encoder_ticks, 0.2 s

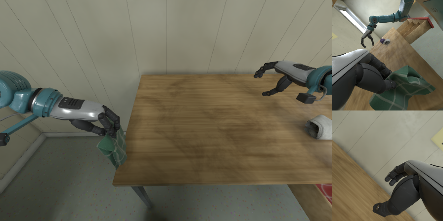R joints 39 62 -1 119 54 -60 21, 596 -360 982, 49 8 -87, 85 15 50, 59, tips 15 10 124, 21 84 125, 4 84 125. L joints 64 68 -37 130 113 -62 -28, 406 157 943, 4 -30 -95, -14 94 -30, 0, tips 15 -38 125, 22 -52 126, 3 -52 126. Torso joints 173. Base. Head 0 45. Camera 211 0 1227, 71 0 -71, 0 -100 0
2496,2748,2033,3401,2659,1360,2283,59,15,10,124,21,84,125,4,84,125,2781,2818,1628,3527,3331,1347,1726,0,15,-38,125,22,-52,126,3,-52,126,173,0,0,2048,2047,2559

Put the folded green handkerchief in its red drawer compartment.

2496,2748,2033,3400,2659,1361,2282,60,15,9,124,21,85,125,4,85,125,2849,2785,1610,3534,3288,1296,1819,0,21,-78,103,18,-25,112,5,-38,118,173,0,0,2048,2046,2559
